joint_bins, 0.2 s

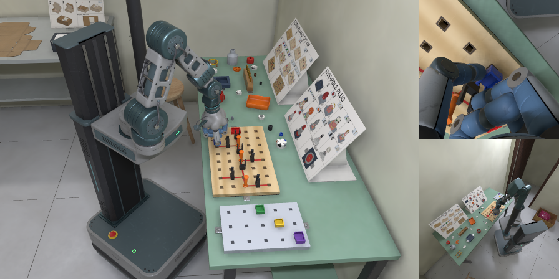R joints 29 -107 16 136 5 22 -56, 295 204 57, 10 8 -99, -66 75 -1, 17, tips 0 -19 157, -15 0 129, 0 17 157, 23 0 97. Torso joints 577. Base. Camera 934 -705 1042, -45 60 -66, 80 60 1

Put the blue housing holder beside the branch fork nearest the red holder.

128 130 129 127 127 128 125 3 128 128 128 128 128 128 128 128 128 128 128 128 128 128 128 128
